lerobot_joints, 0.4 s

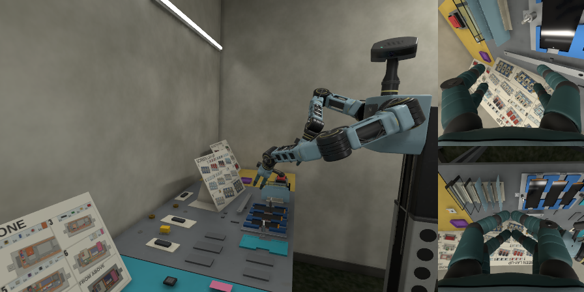R joints 117 34 -129 131 65 -59 13, 421 -105 254, 40 3 -92, 0 100 3, 0, tips 19 -9 129, 19 7 128, -19 8 128, -19 -7 128. L joints 64 29 -87 74 97 -34 -68, 583 1 173, 28 -67 -69, 24 74 -62, 82, tips 18 49 131, 19 -49 131, -19 -49 131, -19 49 131. Torso joints 833. Base. Camera 430 1224 521, 30 -94 -15, -95 -31 2
{"right_j1.pos": 116.8, "right_j2.pos": 34.0, "right_j3.pos": -128.9, "right_j4.pos": 130.5, "right_j5.pos": 65.3, "right_j6.pos": -59.4, "right_j7.pos": 12.7, "right_grip.pos": 0, "right_thumb_x.pos": 18.6, "right_thumb_y.pos": -8.8, "right_thumb_z.pos": 129.0, "right_index_x.pos": 18.6, "right_index_y.pos": 7.5, "right_index_z.pos": 128.0, "right_middle_x.pos": -18.6, "right_middle_y.pos": 7.7, "right_middle_z.pos": 128.2, "right_ring_x.pos": -18.6, "right_ring_y.pos": -7.4, "right_ring_z.pos": 128.2, "left_j1.pos": 64.3, "left_j2.pos": 28.7, "left_j3.pos": -86.5, "left_j4.pos": 73.7, "left_j5.pos": 97.5, "left_j6.pos": -33.7, "left_j7.pos": -68.2, "left_grip.pos": 73, "left_thumb_x.pos": 18.3, "left_thumb_y.pos": 49.2, "left_thumb_z.pos": 130.8, "left_index_x.pos": 18.6, "left_index_y.pos": -49.1, "left_index_z.pos": 130.8, "left_middle_x.pos": -18.6, "left_middle_y.pos": -49.2, "left_middle_z.pos": 131.2, "left_ring_x.pos": -18.6, "left_ring_y.pos": 49.1, "left_ring_z.pos": 131.4, "t1.pos": 833.3, "forward.pos": 0.0, "left.pos": 0.0, "turn_left.pos": 0.0}

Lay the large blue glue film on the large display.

{"right_j1.pos": 89.6, "right_j2.pos": 40.2, "right_j3.pos": -128.2, "right_j4.pos": 121.7, "right_j5.pos": 30.1, "right_j6.pos": -61.2, "right_j7.pos": 18.1, "right_grip.pos": 10, "right_thumb_x.pos": 18.6, "right_thumb_y.pos": -13.6, "right_thumb_z.pos": 130.8, "right_index_x.pos": 18.6, "right_index_y.pos": 14.2, "right_index_z.pos": 130.9, "right_middle_x.pos": -18.6, "right_middle_y.pos": 14.0, "right_middle_z.pos": 131.0, "right_ring_x.pos": -18.6, "right_ring_y.pos": -14.3, "right_ring_z.pos": 131.1, "left_j1.pos": 64.3, "left_j2.pos": 28.7, "left_j3.pos": -86.5, "left_j4.pos": 73.7, "left_j5.pos": 97.6, "left_j6.pos": -33.7, "left_j7.pos": -68.4, "left_grip.pos": 74, "left_thumb_x.pos": 18.3, "left_thumb_y.pos": 49.3, "left_thumb_z.pos": 130.8, "left_index_x.pos": 18.6, "left_index_y.pos": -49.1, "left_index_z.pos": 130.8, "left_middle_x.pos": -18.6, "left_middle_y.pos": -49.4, "left_middle_z.pos": 131.2, "left_ring_x.pos": -18.6, "left_ring_y.pos": 49.2, "left_ring_z.pos": 131.4, "t1.pos": 833.6, "forward.pos": 0.0, "left.pos": 0.1, "turn_left.pos": 0.0}
